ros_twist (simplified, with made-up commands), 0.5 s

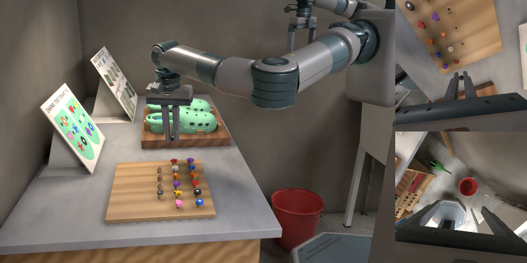R 507 -124 249, 0 0 -100, 0 -100 0, 128. L 326 687 92, 11 -12 -99, 72 69 0, 14. Base. Camera -581 1276 501, 75 -57 -34, -60 -80 0

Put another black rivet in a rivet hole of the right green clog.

right_twist: {linear: {x: 0.000, y: 0.000, z: 0.000}, angular: {x: 0.00, y: 0.00, z: 0.00}}
right_gripper: {position: 0.128}
left_twist: {linear: {x: 0.085, y: -0.090, z: -0.005}, angular: {x: -0.43, y: -0.49, z: 0.25}}
left_gripper: {position: 0.000}
cmd_vel: {linear: {x: 0.000, y: 0.000}, angular: {z: 0.000}}
